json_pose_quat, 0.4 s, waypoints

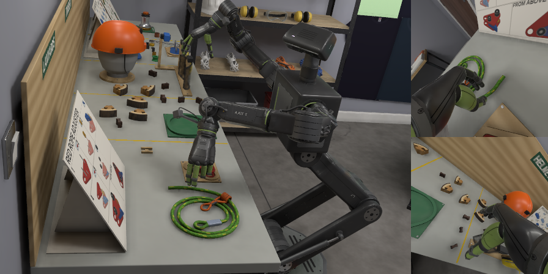R 396 -305 1080, 0 1 -100, 100 -9 0, 96, tips 15 -12 123, 21 106 124, 4 106 125, -13 107 122, -28 104 102. L 502 391 892, -1 -1 -100, -34 -94 2, 22, tips 15 -28 124, 24 -65 125, 6 -65 125, -10 -40 66, -22 -39 59. Base. Camera 782 1623 1659, -21 -87 -44, -98 18 12
{"right": {"position": [0.396, -0.305, 1.080], "rotation": [0.002, -0.739, -0.674, -0.003], "gripper": 0.096, "thumb": [0.015, -0.012, 0.123], "index": [0.021, 0.106, 0.124], "middle": [0.004, 0.106, 0.125], "ring": [-0.013, 0.107, 0.122], "little": [-0.028, 0.104, 0.102]}, "left": {"position": [0.502, 0.391, 0.892], "rotation": [0.008, 0.985, -0.172, -0.002], "gripper": 0.022, "thumb": [0.015, -0.028, 0.124], "index": [0.024, -0.065, 0.125], "middle": [0.006, -0.065, 0.125], "ring": [-0.010, -0.040, 0.066], "little": [-0.022, -0.039, 0.059]}, "base": [0.000, 0.000, 0.000]}

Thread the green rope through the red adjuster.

{"left": {"position": [0.490, 0.395, 0.888], "rotation": [-0.006, 0.979, -0.203, 0.002], "little": [-0.021, -0.039, 0.059]}}
